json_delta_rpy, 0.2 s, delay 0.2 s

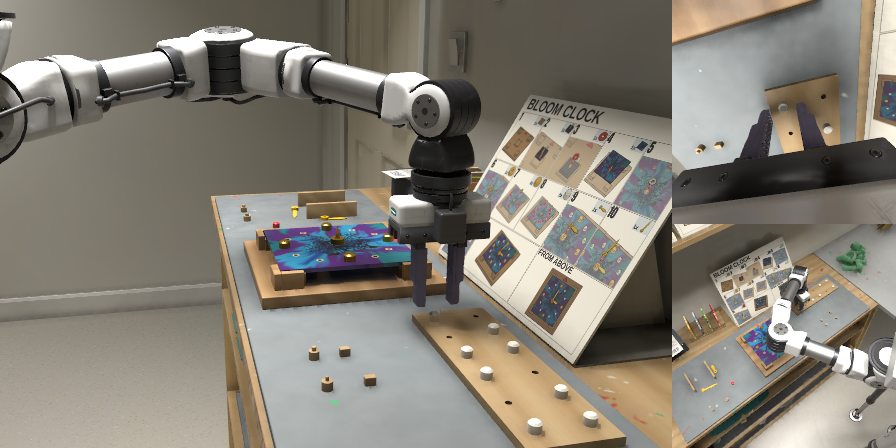R 655 -327 876, 0 0 -100, 87 -50 0, 31. Base. Camera 42 -823 1182, 65 71 -27, 74 -67 0

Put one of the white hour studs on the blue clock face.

{"arm": {"position": {"x": 0.5, "y": -0.3, "z": -8.8}, "grip": 0.22}}
